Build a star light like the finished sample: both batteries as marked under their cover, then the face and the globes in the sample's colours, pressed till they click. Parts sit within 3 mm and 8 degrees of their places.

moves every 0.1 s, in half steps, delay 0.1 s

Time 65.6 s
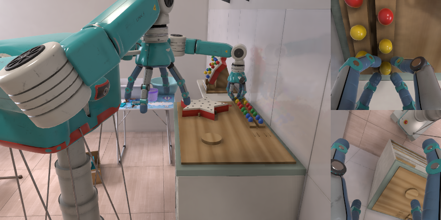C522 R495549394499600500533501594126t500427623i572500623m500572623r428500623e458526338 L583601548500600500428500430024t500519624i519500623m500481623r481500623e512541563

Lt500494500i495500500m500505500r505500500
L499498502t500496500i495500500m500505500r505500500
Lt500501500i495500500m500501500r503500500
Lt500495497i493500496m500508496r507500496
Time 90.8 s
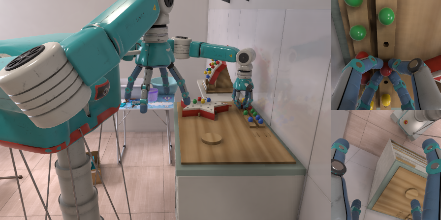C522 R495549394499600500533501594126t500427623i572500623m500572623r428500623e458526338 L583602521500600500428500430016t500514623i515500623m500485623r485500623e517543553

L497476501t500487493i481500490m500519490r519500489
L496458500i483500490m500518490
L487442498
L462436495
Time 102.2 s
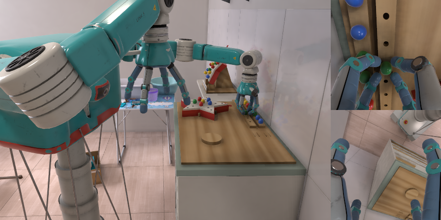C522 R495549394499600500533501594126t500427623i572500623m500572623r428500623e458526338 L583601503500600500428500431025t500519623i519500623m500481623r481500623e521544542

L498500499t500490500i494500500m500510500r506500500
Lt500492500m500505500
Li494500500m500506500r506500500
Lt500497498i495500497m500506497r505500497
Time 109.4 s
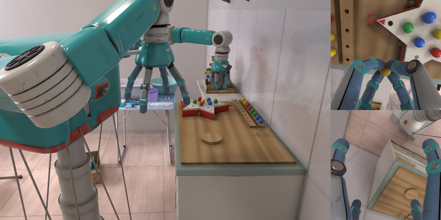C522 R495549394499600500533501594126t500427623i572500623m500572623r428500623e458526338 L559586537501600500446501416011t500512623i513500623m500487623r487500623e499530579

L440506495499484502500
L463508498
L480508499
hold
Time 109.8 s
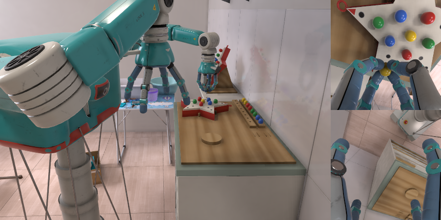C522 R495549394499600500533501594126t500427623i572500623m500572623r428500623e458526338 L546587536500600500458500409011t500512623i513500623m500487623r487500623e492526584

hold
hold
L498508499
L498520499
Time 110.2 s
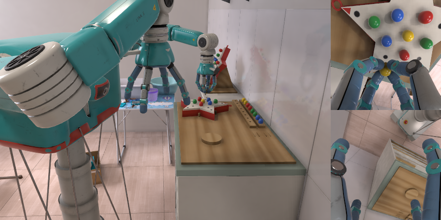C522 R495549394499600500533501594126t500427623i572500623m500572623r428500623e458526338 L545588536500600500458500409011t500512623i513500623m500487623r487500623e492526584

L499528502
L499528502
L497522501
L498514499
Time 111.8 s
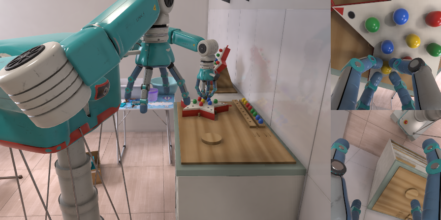C522 R495549394499600500533501594126t500427623i572500623m500572623r428500623e458526338 L546594536500600500458500409020t500516623i516500622m500483623r484500622e493529584

L556476440502510496500t500502501i502500501
L570488430504518493500e566520437
L575494423503524490500r499500500
L573496422503528490500
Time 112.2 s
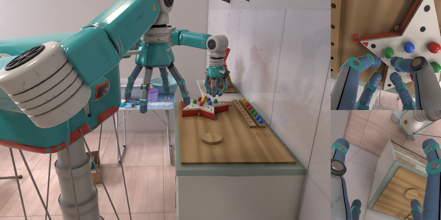C522 R495549394499600500533501594126t500427623i572500623m500572623r428500623e458526338 L557589524503600501451502413024t500519623i519500623m500481623r482500623e503532575

L573498422501528489500
L575498423502526487500
L576498421501522489500
L573502422500518491500
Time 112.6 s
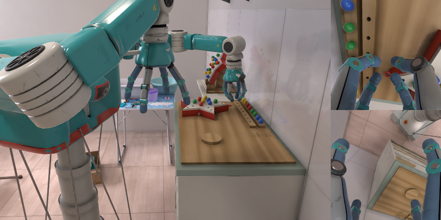C522 R495549394499600500533501594126t500427623i572500623m500572623r428500623e458526338 L573589507510599501435507424025t500519623i519500623m500481623r481500623e515536557

L568514429498512495500
L558528440499504497500
L536540462
L517546484
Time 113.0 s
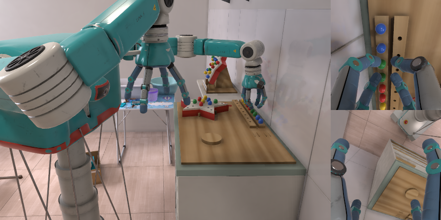C522 R495549394499600500533501594126t500427623i572500623m500572623r428500623e458526338 L588592492513599499429509430025t500519623i519500623m500481623r481500623e523540536

L504538497
L499524502
L497510501
hold
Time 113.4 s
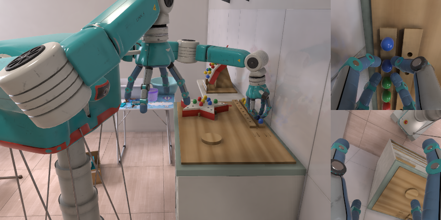C522 R495549394499600500533501594126t500427623i572500623m500572623r428500623e458526338 L591600490514599499429509430025t500519623i519500623m500481623r481500623e523544531

hold
hold
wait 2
L498500499t500494500i495500500m500505500r508500501
L498502499r510500501
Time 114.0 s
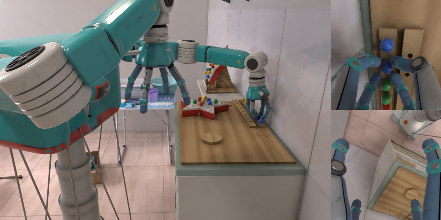C522 R495549394499600500533501594126t500427623i572500623m500572623r428500623e458526338 L591601490514599499429510430025t500519623i519500623m500481623r481500623e523544531

Lt500494500i495500500m500505500r505500500
Lt500494500i494500500m500506500r505500499
Lt500498499i498500499m500502499
L499496502t500494496i491500495m500509495r512500494
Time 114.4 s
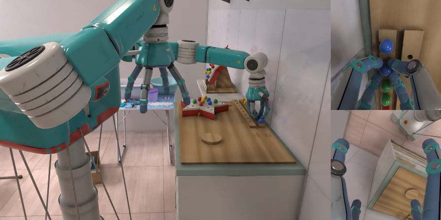C522 R495549394499600500533501594126t500427623i572500623m500572623r428500623e458526338 L591601489514599499429510430015t500513624i515500624m500485624r487500624e523544531

L499488502t500490494i486500492m500514492r517500491
L497474501i486500492
L494452504t500490495
L485436508i486500493
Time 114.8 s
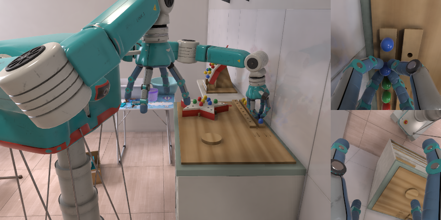C522 R495549394499600500533501594126t500427623i572500623m500572623r428500623e458526338 L591599489514599500429510430013t500513623i514500623m500486623r488500624e523543531

L461436525r516500491
L437444543
L419466556t500490494i485500492m500514492r517500490
L411484559500498500500t500488493i483500491m500516491r519500489
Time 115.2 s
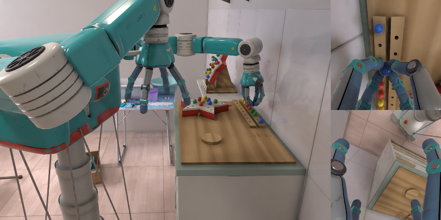C522 R495549394499600500533501594126t500427623i572500623m500572623r428500623e458526338 L583587494514599500429510430012t500513623i514500623m500486623r488500624e521537543

L408494560t500487493i482500490m500518490r520500488
L408496560499496502500t500487493i481500489m500519489r521500487
L408498562501496503500
L408498560
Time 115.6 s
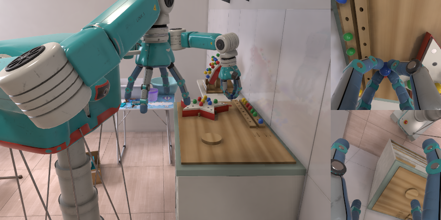C522 R495549394499600500533501594126t500427623i572500623m500572623r428500623e458526338 L565585507515599500430510429012t500512623i514500623m500487623r488500624e511534565

L408498560499496502500
L411500559
L415500556
L422500551502498501500
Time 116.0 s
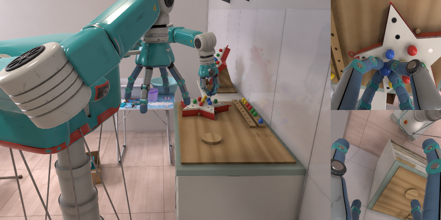C522 R495549394499600500533501594126t500427623i572500623m500572623r428500623e458526338 L548586519515599500432510427012t500512623i514500623m500487623r488500624e497528580

L435502542
L451506532
L469508523499500502500
L483508512
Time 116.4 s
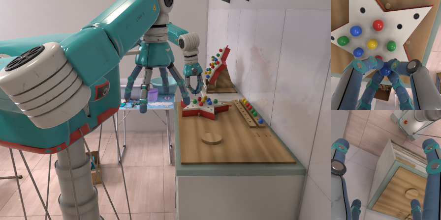C522 R495549394499600500533501594126t500427623i572500623m500572623r428500623e458526338 L532587529515599501433511427012t500512623i514500623m500487623r488500624e484521588

L491504505
hold
hold
hold
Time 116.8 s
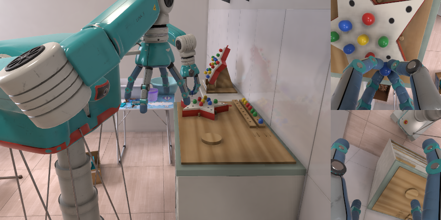C522 R495549394499600500533501594126t500427623i572500623m500572623r428500623e458526338 L529588531514599500433510427012t500512623i514500623m500487623r488500624e481520589

L500508500
L499520502
L497526501
L497528501
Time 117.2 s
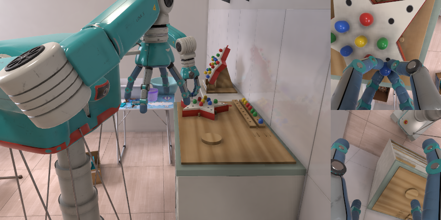C522 R495549394499600500533501594126t500427623i572500623m500572623r428500623e458526338 L529591531514599500433510427012t500512623i514500623m500487623r488500624e482520589

L497522501
L500514500
L498506499
hold
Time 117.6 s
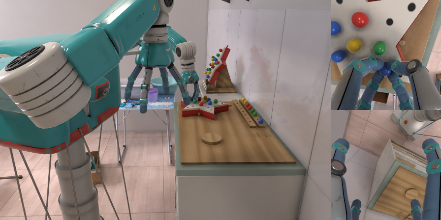C522 R495549394499600500533501594126t500427623i572500623m500572623r428500623e458526338 L529596531514599501433510427012t500512623i514500623m500487623r488500624e483522589

L500500500
hold
Lt500490494i485500492m500514492r516500491
L500498500t500497499i495500498m500505498r506500498
L500496500t500501500i501500500m500499500r499500500
Lt500502500i502500500m500498500r498500500
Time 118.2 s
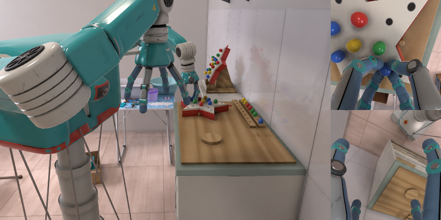C522 R495549394499600500533501594126t500427623i572500623m500572623r428500623e458526338 L529596531514599501433510427013t500513623i514500623m500486623r487500624e483523589

L500496500t500503500i503500500m500497500r497500500
L500486500t500504500i504500500m500496500r496500500
L504476502t500504500m500496500r494500499
L523470507i502500500m500498500r496500499
L548468510
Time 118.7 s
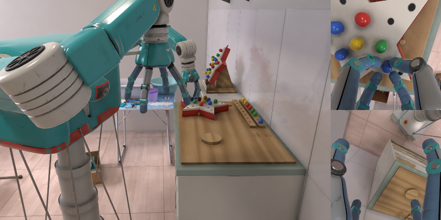C522 R495549394499600500533501594126t500427623i572500623m500572623r428500623e458526338 L530594531514599501433510427021t500517623i518500623m500483623r484500624e483522589

L577476515500502500500
L597486521
L605494522500504500500e545524475
L605496522
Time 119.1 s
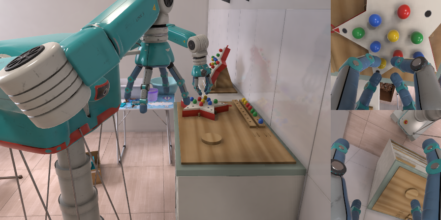C522 R495549394499600500533501594126t500427623i572500623m500572623r428500623e458526338 L545589534514599500432510427024t500519623i519500623m500481623r481500623e488525586

L606498520501504498500
L605500522501504498500
L605500522
L603502521501502498500
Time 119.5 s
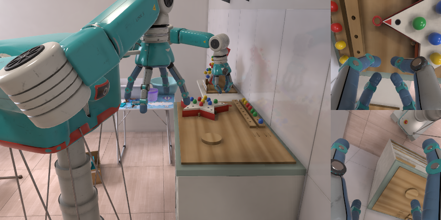C522 R495549394499600500533501594126t500427623i572500623m500572623r428500623e458526338 L568589539513599500430509429024t500519623i519500623m500481623r481500623e500531578

L595514520
L582528518
L552542512
L522546506
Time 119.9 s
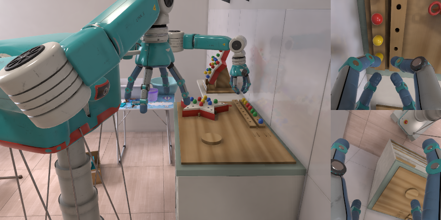C522 R495549394499600500533501594126t500427623i572500623m500572623r428500623e458526338 L589592542513599500429509430024t500519623i519500623m500481623r481500623e512538564

L505536504
L501522503
hold
L497502501
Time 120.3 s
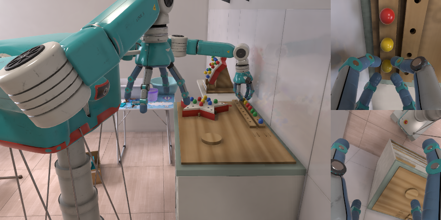C522 R495549394499600500533501594126t500427623i572500623m500572623r428500623e458526338 L592600543514599500429510430024t500519623i519500623m500481623r481500623e514542560

hold
hold
hold
hold
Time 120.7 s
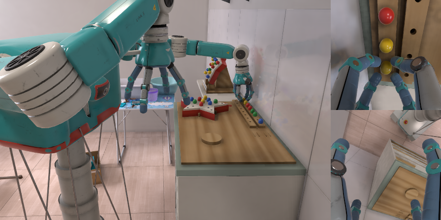C522 R495549394499600500533501594126t500427623i572500623m500572623r428500623e458526338 L592601543514599500429510430024t500519623i519500623m500481623r481500623e514542561

L498498499t500495500i492500500m500508500r508500500
L498500499i490500500m500509500r510500500
Lt500494500i495500500m500505500r505500500
Lt500495500m500503500r503500500
Lt500497498i494500497m500506497r506500497
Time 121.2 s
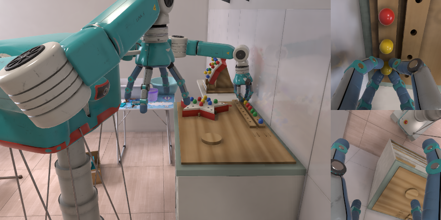C522 R495549394499600500533501594126t500427623i572500623m500572623r428500623e458526338 L592601543514599500429510430015t500515624i514500624m500486624r486500624e514542561

Lt500493496i486500493m500514493r514500493
L499488502t500488492i480500488m500520488r521500488
L497472501t500487492i479500487m500521487r521500487
L490448497m500520488
L478432491i480500488
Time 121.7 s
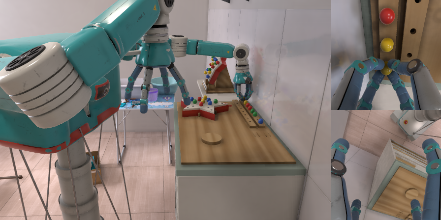C522 R495549394499600500533501594126t500427623i572500623m500572623r428500623e458526338 L592600543514599500429510430011t500513623i512500623m500488623r487500623e513541561

L449434477
L420448463
L403470457500502500500
L396488454499504502500
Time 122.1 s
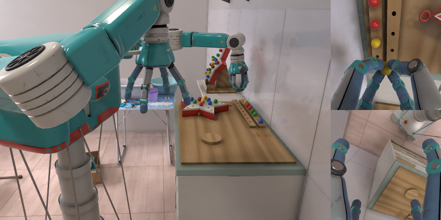C522 R495549394499600500533501594126t500427623i572500623m500572623r428500623e458526338 L582587539515599500429511430011t500513622i512500623m500488623r488500623e508534569

L394498453
L396498454499504502500
L394498453
L395498451497504501500
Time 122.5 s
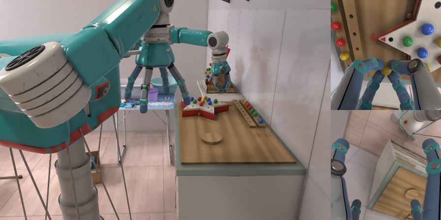C522 R495549394499600500533501594126t500427623i572500623m500572623r428500623e458526338 L560586529514599500427510432011t500513622i512500623m500488623r488500623e499530579

L400498454
L407500459500502500500
L423504467
L440506473499502502500
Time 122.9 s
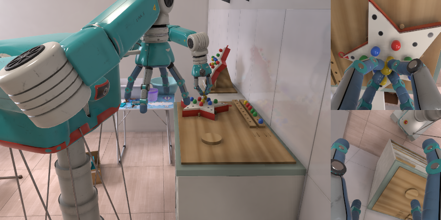C522 R495549394499600500533501594126t500427623i572500623m500572623r428500623e458526338 L539586519515599499426511434011t500513622i512500623m500488623r488500623e494527582

L460508483e501496498
L476508490
hold
L496500498
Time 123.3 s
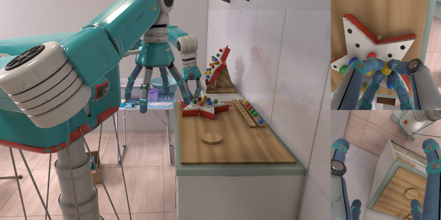C522 R495549394499600500533501594126t500427623i572500623m500572623r428500623e458526338 L529588515514599499425510434011t500513622i512500623m500488623r488500623e494526582

hold
hold
L500508500
L500520500
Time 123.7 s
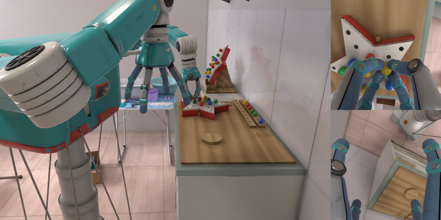C522 R495549394499600500533501594126t500427623i572500623m500572623r428500623e458526338 L529588515514599499425510434011t500513622i512500623m500488623r488500623e494526582

L500526500
L500526500
L497520501
L497514501
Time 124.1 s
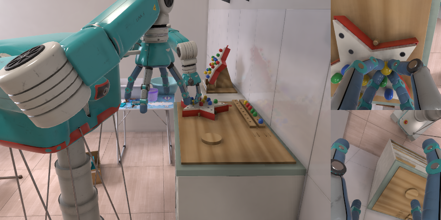C522 R495549394499600500533501594126t500427623i572500623m500572623r428500623e458526338 L529594514514599499425510434011t500513622i512500623m500488623r488500623e495529582

hold
L498502499
hold
hold
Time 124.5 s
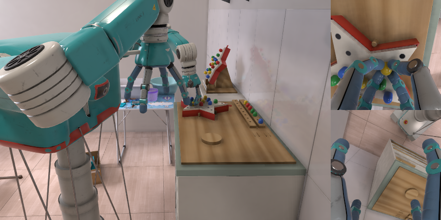C522 R495549394499600500533501594126t500427623i572500623m500572623r428500623e458526338 L529595515514599499425510434011t500513622i512500623m500488623r487500623e495530582

L500500500t500494497i490499495m500511495r511499495
L500498500t500501500i499500500m500501500r501500500
Lt500501500i501500500m500499500r499500500
L500496500t500502500i503500500m500497500r498500500
L500488500t500503499i504500499m500496499r497500499
L503478499t500503500r497500500
L523470498t500502500r497500499
